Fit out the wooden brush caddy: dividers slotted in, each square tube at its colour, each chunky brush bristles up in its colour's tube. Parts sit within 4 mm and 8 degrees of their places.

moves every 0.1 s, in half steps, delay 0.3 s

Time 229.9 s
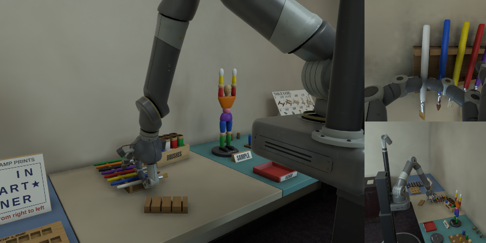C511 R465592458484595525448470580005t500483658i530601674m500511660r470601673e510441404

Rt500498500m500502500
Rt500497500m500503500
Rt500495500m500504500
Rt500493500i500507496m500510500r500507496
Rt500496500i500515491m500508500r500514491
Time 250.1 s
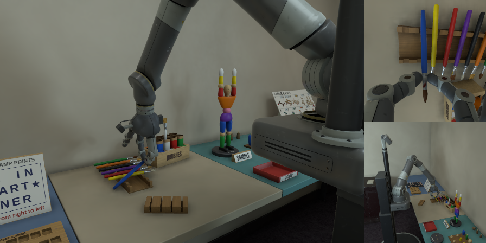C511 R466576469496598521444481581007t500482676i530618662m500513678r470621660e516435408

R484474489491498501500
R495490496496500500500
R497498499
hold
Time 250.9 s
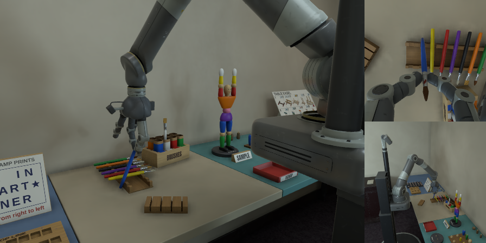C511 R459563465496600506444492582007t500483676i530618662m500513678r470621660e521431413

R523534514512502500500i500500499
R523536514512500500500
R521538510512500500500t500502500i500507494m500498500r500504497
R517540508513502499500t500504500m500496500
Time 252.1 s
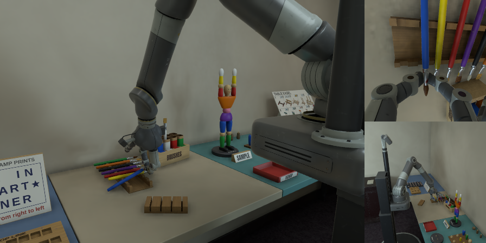C511 R468586471498595531446473580000t500488676i530625657m500508678r470623658e510441404

Ri500497503r500502498
Rr500504497
Rt500501500i500498502m500498499r500503497
Rt500497500i500502498m500504500r500505496
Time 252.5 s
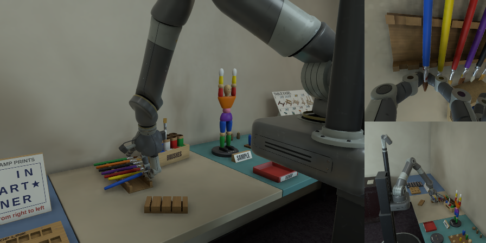C511 R469589471498594534446471579000t500487676i530621660m500507678r470616664e507445400

Rt500493500i500505496m500510500r500505496
Rt500492500m500511500r500505496
Rr500505496
Ri500505496r500504496
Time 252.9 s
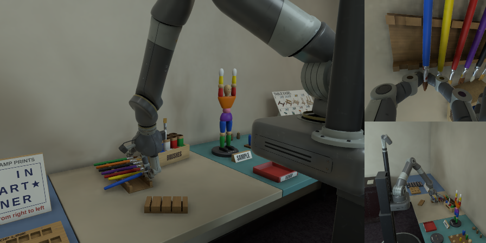C511 R469589471498594534446471579000t500486676i530619662m500509678r470618663e507445400

hold
Ri500502498r500504497
R501492497r500505496
R501476490r500503497
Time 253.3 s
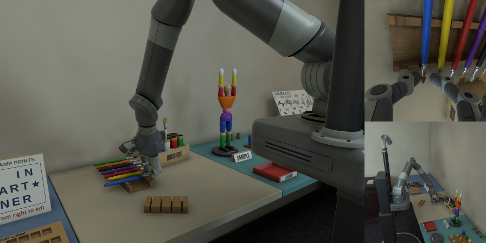C511 R469589471498594534446471579016t500479676i530623658m500519678r470622660e507445400

R501460487
R501452487
R501460487r500503497
R500474486
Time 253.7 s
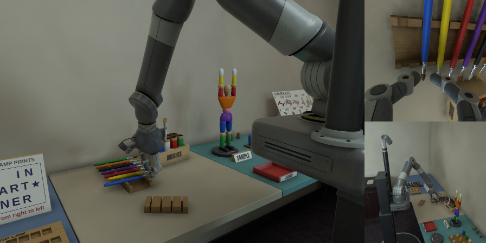C511 R469585470498594534446471579017t500479676i530624657m500519678r470624658e508444399

R499488487
hold
hold
R500500500
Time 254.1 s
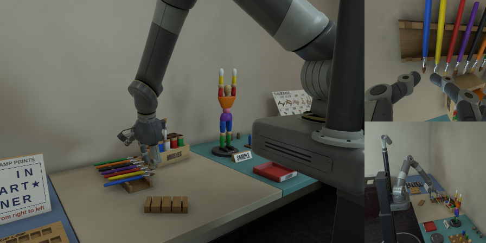C511 R469578466498594534446470579017t500479676i530624657m500519678r470622659e513438395

hold
R490502495499500503500
R473510484502498506500
R459516476501498509500
R451518472500498512500
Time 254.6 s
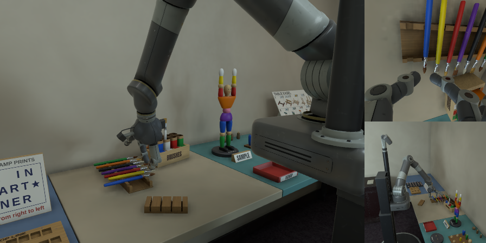C511 R469578466498594534446470579017t500479676i530624657m500519678r470623659e513438394

R454526477502500511500
R461536487501500509500
R473540498
R487536509499498503500
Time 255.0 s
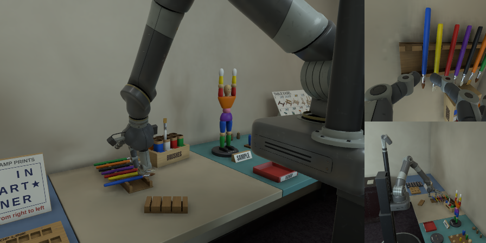C511 R459582461491594534447466578017t500479676i530624657m500519678r470623659e511440392

R495526508
R498510504501500502500
hold
hold
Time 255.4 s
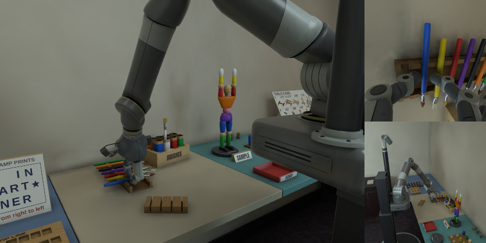C511 R454589460488593534448465578017t500479676i530624657m500519678r470623659e506447393

R501502502t500504500m500494499r500502498
hold
Rt500499500m500495500
Rt500499500m500499500
Rt500503499i500497502m500495498r500501499
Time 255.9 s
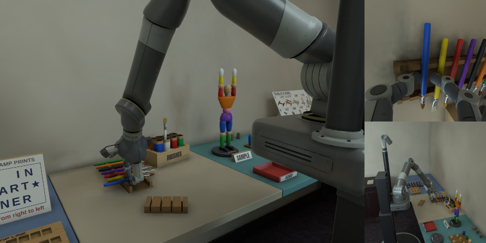C511 R454590461488593535448464578016t500480676i530624657m500519678r470623659e505448394

Rt500505499i500493506m500493497r500497502
Ri500492506r500494505
Ri500492506r500494504
R505498504i500492506r500497502
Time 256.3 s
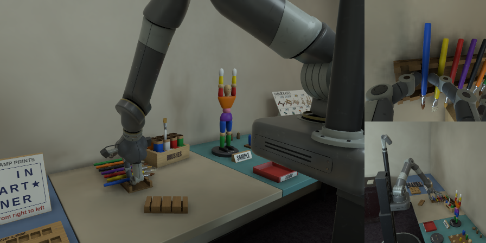C511 R454590461488593535449464578009t500482675i530622659m500514678r470621661e505448394

R513496509i500492505r500498501
R519496511i500492505r500501499
R520498513t500505498i500492505
R522500512i500493504
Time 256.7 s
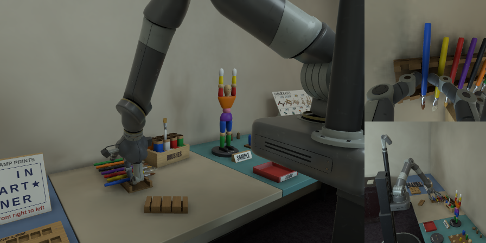C511 R454590461488593535448464578009t500482676i530614665m500514678r470610669e505448394

R520502513i500494504r500504497
R516502511
hold
hold
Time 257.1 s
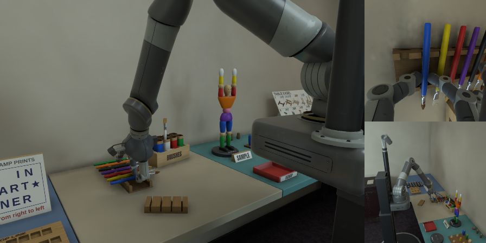C511 R459590464488593535448464578008t500483676i530604671m500514678r470607671e507446397

hold
hold
Rt500502499m500497499r500503498
Rt500501500m500499500r500501500
Rt500498500m500502500
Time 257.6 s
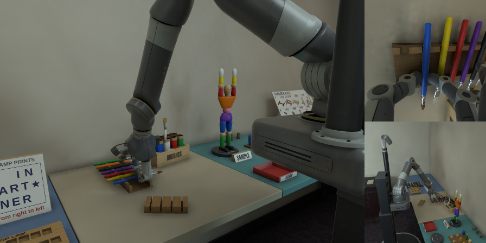C511 R461590465488593535449464578008t500483676i530601674m500514678r470606672e507445398

Rt500497500m500503500
Rr500499500
Ri500502499m500502500r500499501
Rr500498501
Rt500498500r500499501
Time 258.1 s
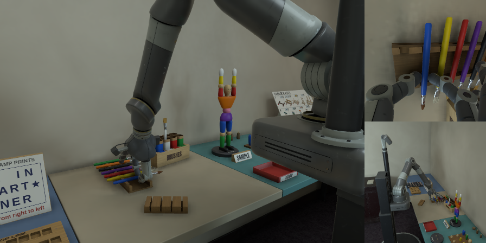C511 R461590465488593535449464578012t500481676i530601674m500516678r470606671e507445398

R501494497r500501499
R503480493
R505468490t500500501i500508495r500509494
R506464487i500515490m500501500r500510493
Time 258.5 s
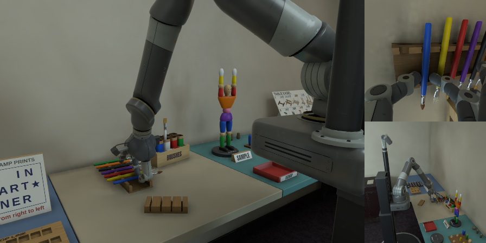C511 R461590465488593535449464578015t500480675i530602673m500518678r470602674e507445398

R513462494500502496500i500515490r500516488
R525454505497504488500i500513490r500512491
R534464512498506485500t500500499i500509493r500510492
R530486514499506487500i500506495
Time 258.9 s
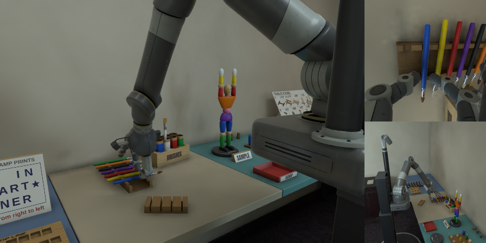C511 R462584463488593535448464578016t500479676i530609669m500518678r470607671e510441395

R520502509
R509504504500502496500i500501499r500513489
hold
R500500500r500510491
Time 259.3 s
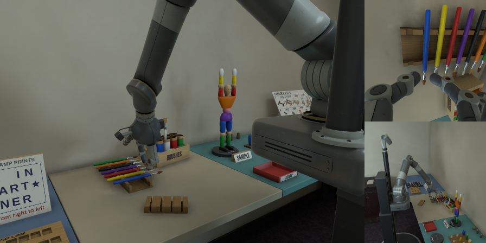C511 R467577465496594534448469580017t500479676i530623659m500519678r470614666e513438394

Ri500502498r500503497
R499508506r500501499
R499524513r500503497
R497538518
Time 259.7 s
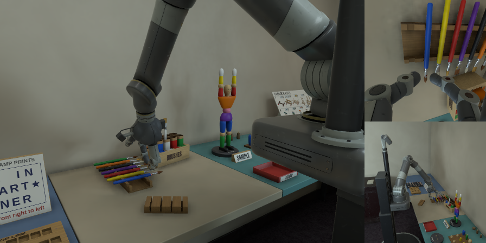C511 R469578465499594534448471581017t500479675i530623659m500519678r470623658e513438394

R499546520
R499542517
R500534514
R500522507
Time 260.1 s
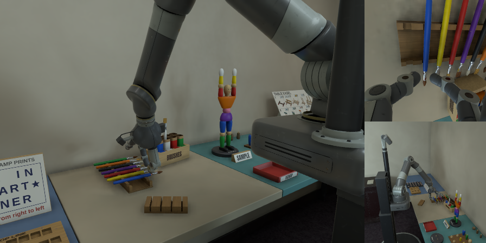C511 R469583468499594534448471581017t500479675i530623659m500519678r470622659e510442396

R499508503
hold
hold
Rt500504500i500502498m500496500r500502498
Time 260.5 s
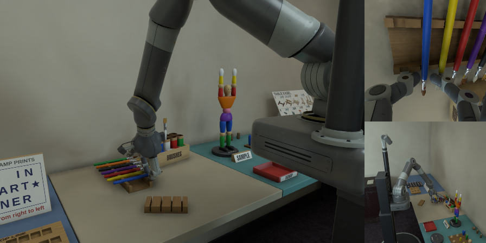C511 R468590471499594533449471581017t500479675i530623659m500519678r470622659e506447400

hold
Rm500496500
Rt500501500m500495500r500503497
Rt500499500
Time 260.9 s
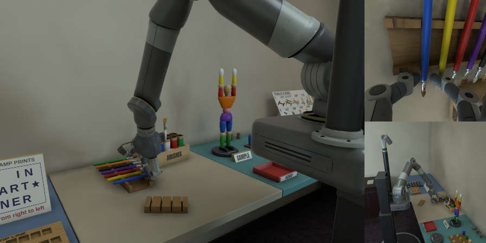C511 R468591471499594534448471581015t500479675i530623659m500518678r470622659e506447400

Rt500501500m500498499
Ri500501499r500502498
Rt500503499i500500499m500499499r500501499
R500490500498498501500i500499500r500501499
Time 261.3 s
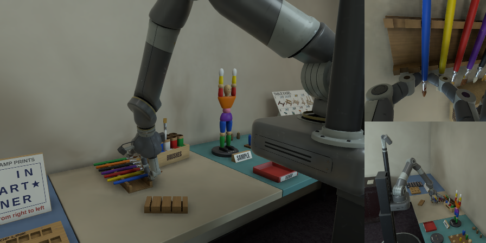C511 R468591471499594534448471581009t500482676i530622660m500514678r470621660e506447400

R497472499493498500500
R494452499487498501500r500502498
R488436496481498503500t500502500r500502498e542450540
R480430491478498502500i500505496
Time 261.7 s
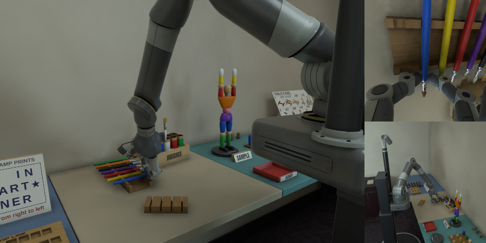C511 R468590471499594533448471580009t500482676i530618663m500514678r470619662e506446401

R474430486477498501500
R470438483478498502500
R471448485481498503500
R479466490486498500500
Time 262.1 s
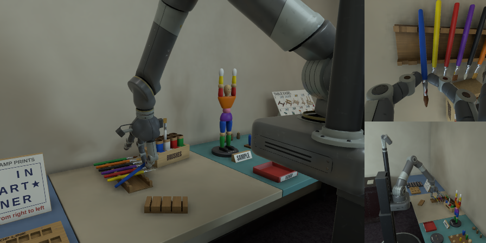C511 R466577469497598521447481583008t500482676i530616665m500514678r470617664e515436408

R490486495
hold
R500500500
hold
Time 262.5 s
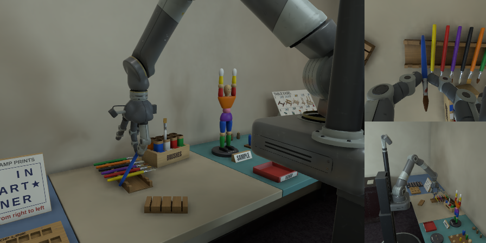C511 R460565466496600507446492584008t500482676i530619662m500514678r470616664e520432414

R492498495504500495500t500503499i500501499m500496499r500503497
R482492487510500486500i500499500r500502498
R471486481515500476500i500499501r500501499
R462484474521500470500t500503499m500496499
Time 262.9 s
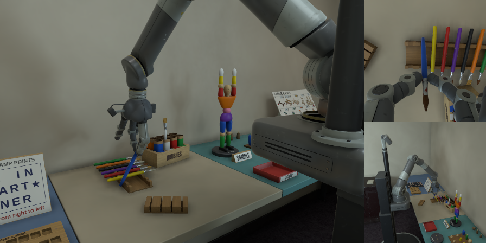C511 R459565466496600506446492584008t500482676i530619662m500514678r470616664e520432414

R457482470523500466500i500502499r500503498
R455480470525500465500
R463470479521498470500
R480452494515496479500i500499501
